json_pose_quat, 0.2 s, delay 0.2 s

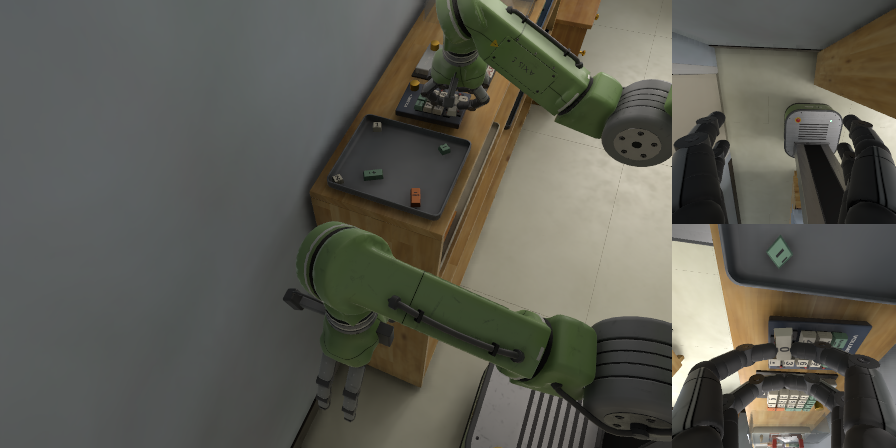R 459 -306 48, 6 -30 -95, 99 14 2, 12, tips 18 -14 131, 18 14 131, -18 6 129, -18 -7 129. L 419 242 63, 0 0 -100, 0 -100 0, 126, tips 18 74 147, 18 -74 147, -18 -74 147, -18 74 147. Base. Camera 284 452 749, 31 -48 -82, -90 -43 -9
{"right": {"position": [0.459, -0.306, 0.048], "rotation": [0.123, 0.650, 0.744, -0.093], "gripper": 0.012, "thumb": [0.018, -0.014, 0.131], "index": [0.018, 0.014, 0.131], "middle": [-0.018, 0.006, 0.129], "ring": [-0.018, -0.007, 0.129]}, "left": {"position": [0.419, 0.242, 0.063], "rotation": [0.000, -1.000, 0.000, 0.001], "gripper": 0.126, "thumb": [0.018, 0.074, 0.147], "index": [0.018, -0.074, 0.147], "middle": [-0.018, -0.074, 0.147], "ring": [-0.018, 0.074, 0.147]}, "base": [0.000, 0.000, 0.000]}

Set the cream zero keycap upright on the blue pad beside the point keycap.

{"right": {"position": [0.449, -0.321, 0.050], "rotation": [0.120, 0.687, 0.709, -0.104], "gripper": 0.000, "thumb": [0.018, -0.010, 0.129], "index": [0.018, 0.009, 0.129], "middle": [-0.018, 0.004, 0.128], "ring": [-0.018, -0.004, 0.128]}}
